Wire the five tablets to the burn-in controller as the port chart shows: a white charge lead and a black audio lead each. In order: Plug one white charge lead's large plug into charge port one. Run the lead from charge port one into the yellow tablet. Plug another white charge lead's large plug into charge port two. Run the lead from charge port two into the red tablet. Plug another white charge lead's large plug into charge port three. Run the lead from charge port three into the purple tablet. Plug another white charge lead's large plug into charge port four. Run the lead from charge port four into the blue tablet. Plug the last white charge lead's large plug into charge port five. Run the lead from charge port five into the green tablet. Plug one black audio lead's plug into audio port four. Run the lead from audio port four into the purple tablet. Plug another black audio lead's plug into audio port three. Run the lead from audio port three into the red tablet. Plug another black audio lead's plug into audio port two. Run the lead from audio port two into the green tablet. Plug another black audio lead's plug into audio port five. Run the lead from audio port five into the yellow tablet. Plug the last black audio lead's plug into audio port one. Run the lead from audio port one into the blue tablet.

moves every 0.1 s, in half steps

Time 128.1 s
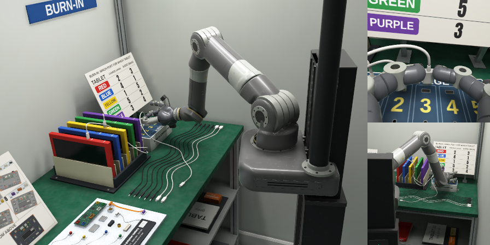C525 R441683675412520543543495590008t500484658i530594676m500515661r470595677e515581602

hold
R502500501
hold
R502500501m500478486
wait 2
Rr500505497
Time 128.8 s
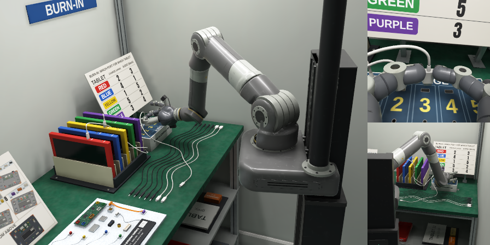C525 R441683675412520543543495590008t500484658i530594676m500515661r470595677e515581602

Rr500513493
Rr500513493
Rr500513493
R500500500r500512492
